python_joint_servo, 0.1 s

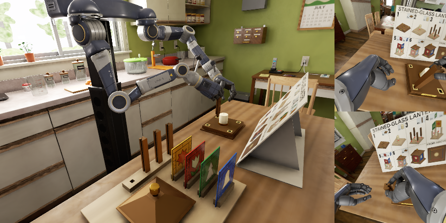R joints -6 25 -38 87 1 -53 88, 537 127 153, 17 76 -62, 94 -31 -13, 4, tips 14 32 124, 17 58 126, 6 44 68, -9 40 60, -19 36 58. L joints 63 82 -129 83 40 5 100, 551 245 98, 15 -66 -73, -97 -22 1, 16, tips 15 -31 124, 21 -62 126, 4 -62 125, -12 -63 122, -28 -65 109. Torso joints 699. Base. Camera 751 -760 439, -47 80 -39, 87 49 -5
right.servo_j([-0.099, 0.438, -0.664, 1.517, 0.013, -0.928, 1.540])
right.gripper.move(0.004)
right.move_thumb(0.014, 0.032, 0.124)
right.move_index(0.017, 0.058, 0.126)
right.move_middle(0.006, 0.044, 0.068)
right.move_ring(-0.009, 0.040, 0.060)
right.move_little(-0.019, 0.036, 0.058)
left.servo_j([1.097, 1.431, -2.250, 1.456, 0.699, 0.082, 1.739])
left.gripper.move(0.016)
left.move_thumb(0.015, -0.031, 0.124)
left.move_index(0.021, -0.062, 0.126)
left.move_middle(0.004, -0.062, 0.125)
left.move_ring(-0.012, -0.063, 0.122)
left.move_little(-0.028, -0.065, 0.109)
torso.move(0.699)
base.move(0.000, 0.000, 0.000)

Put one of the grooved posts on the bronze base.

right.servo_j([-0.101, 0.431, -0.664, 1.506, 0.006, -0.912, 1.542])
right.gripper.move(0.000)
right.move_thumb(0.018, 0.059, 0.113)
right.move_index(0.021, 0.029, 0.111)
right.move_ring(-0.010, 0.040, 0.060)
